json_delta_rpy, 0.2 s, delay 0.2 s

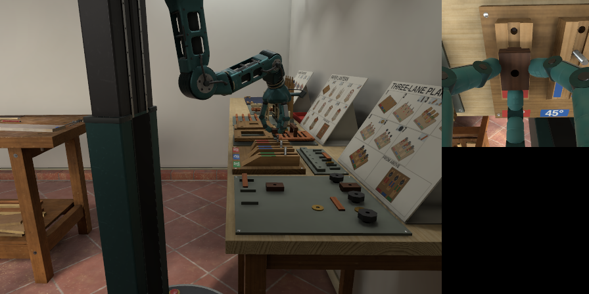R 318 269 92, 1 0 -100, -35 -94 0, 31, tips 0 -25 152, 21 12 152, -19 11 152. Base. Camera 356 -823 321, -21 94 -26, 98 21 -1

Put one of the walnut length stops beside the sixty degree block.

{"arm": {"position": {"x": -0.9, "y": 0.1, "z": -3.8}, "grip": 0.11, "thumb": {"thumb_x": 0.0, "thumb_y": 0.9, "thumb_z": -0.7}}}
